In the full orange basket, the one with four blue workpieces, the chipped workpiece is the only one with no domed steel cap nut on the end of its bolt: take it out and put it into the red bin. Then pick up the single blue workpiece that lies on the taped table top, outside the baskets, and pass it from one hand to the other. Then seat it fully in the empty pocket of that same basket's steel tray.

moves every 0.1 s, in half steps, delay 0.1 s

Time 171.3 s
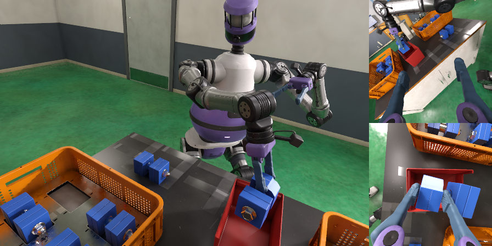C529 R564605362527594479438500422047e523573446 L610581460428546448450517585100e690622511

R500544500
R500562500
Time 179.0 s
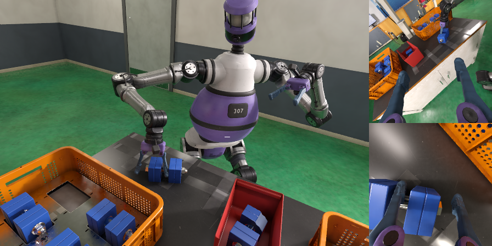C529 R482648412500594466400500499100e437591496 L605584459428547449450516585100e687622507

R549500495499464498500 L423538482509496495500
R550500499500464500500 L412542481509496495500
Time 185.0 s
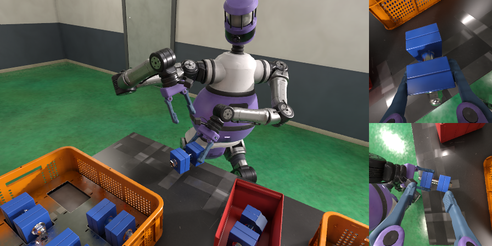C529 R508594432539591486421526444062e439585490 L518636433445573459440500580076e623608482

L527430519509502487500
L527432519509502487500
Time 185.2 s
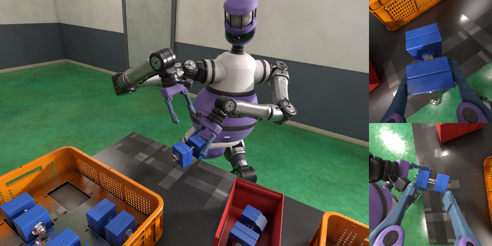C529 R508594432539591486421526444062e439585490 L522626435449578463441500581076e624601480

L524436518509502489500
L521446514507502489500
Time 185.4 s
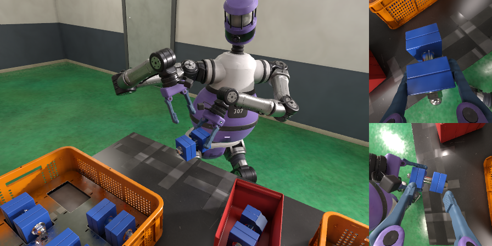C529 R508594432539591486421526444062e439585490 L524621436452581465441500581076e624599479

L516458512506502492500
L511470509505500494500
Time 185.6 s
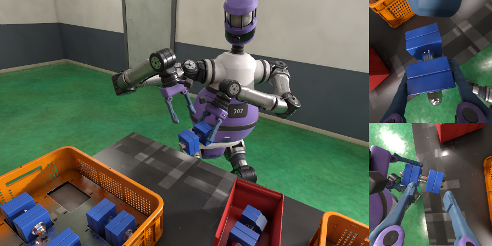C529 R508594432539591486421526444062e439585490 L526615438456584468442500582076e623594478

L508480506
L503490501500500500500
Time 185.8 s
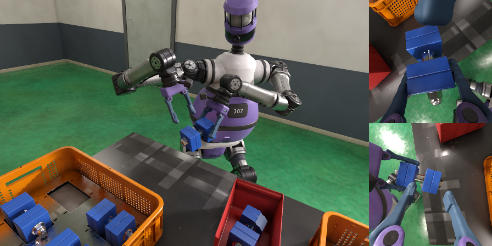C529 R508594432539591486421526444062e439585490 L527612439458586470442500582076e623592477

L502496499
hold
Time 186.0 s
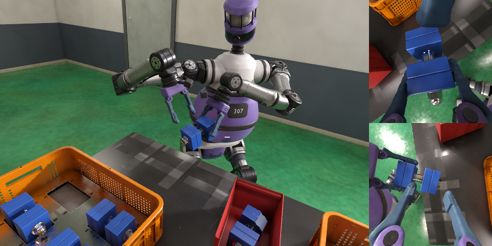C529 R508594432539591486421526444062e439585490 L528611439458586471442500582076e623591477

hold
R504504499
R506510498
